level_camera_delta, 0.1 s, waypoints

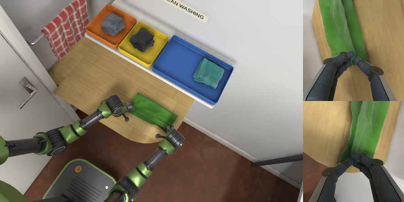R 249 1260 313, 8 73 68, 7 -68 73, 0, tips 0 -4 145, 12 4 147, -12 4 147. L 13 1258 439, 57 73 38, -60 68 -41, 0, tips 0 4 146, 12 -5 147, -12 -5 148. Base. Camera 1284, 11 93 36, 99 -11 0

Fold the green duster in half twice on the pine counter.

R498500496501500500500t500513493i500488494m500489494 L496500494501500500500t500485492i500512494m500514493 B500500500
